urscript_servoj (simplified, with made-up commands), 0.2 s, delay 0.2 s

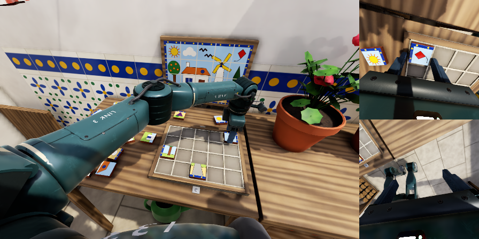R joints -9 117 32 129 -56 89 -132, 303 -286 1081, 0 0 -100, 0 -100 0, 110. L joints 82 -2 -93 42 -94 82 -35, 581 1 841, 0 0 -100, -98 -18 0, 61. Torso joints 361. Base. Head 22 41. Camera 107 31 1297, 70 28 -66, 37 -93 0
right: servoj([-0.1579, 2.0498, 0.5661, 2.2440, -0.9689, 1.5499, -2.2972])
right: rq_move(0)
left: servoj([1.4273, -0.0430, -1.6211, 0.7289, -1.6379, 1.4337, -0.6122])
left: rq_move(113)
set_torso([0.361])
set_base([0.000, 0.000, 0.0000])
set_head([0.3806, 0.7223])

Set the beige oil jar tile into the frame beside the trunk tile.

left: servoj([1.4556, 0.2500, -1.6182, 1.0066, -1.6310, 1.4440, -0.7949])
